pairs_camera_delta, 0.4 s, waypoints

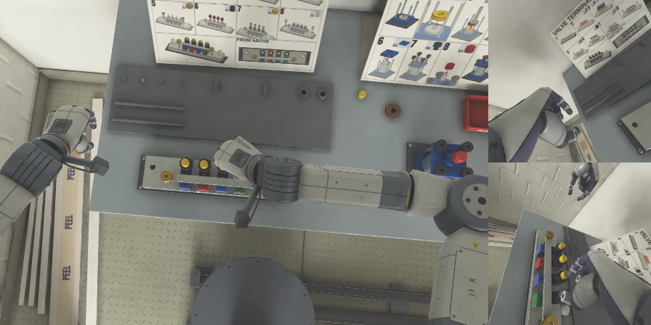R -29 14 956, -2 16 99, -82 -57 8, 16, tips 15 25 124, 15 69 125, 6 43 73, -10 41 65, -22 39 58. L -327 -59 900, -2 16 99, -9 98 -16, 16, tips 15 -25 124, 15 -68 125, 6 -44 75, -10 -41 66, -21 -39 60. Camera 1078, 1 -16 -99

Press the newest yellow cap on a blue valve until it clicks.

R: position x=+1 y=+3 z=+15 rotation rx=+0.1 ry=+0.4 rz=-0.1 grip=+1 thumb thumb_x=+0 thumb_y=+0 thumb_z=+0 index index_x=+1 index_y=+0 index_z=+0 middle middle_x=+0 middle_y=+1 middle_z=+1 ring ring_x=+0 ring_y=-1 ring_z=+0 little little_x=+0 little_y=+0 little_z=+1 | L: position x=+0 y=+0 z=+0 grip=+1 thumb thumb_x=+0 thumb_y=+0 thumb_z=+0 index index_x=+0 index_y=+0 index_z=+0 middle middle_x=+0 middle_y=+1 middle_z=-1 ring ring_x=+0 ring_y=+0 ring_z=-1 little little_x=+0 little_y=+0 little_z=+0
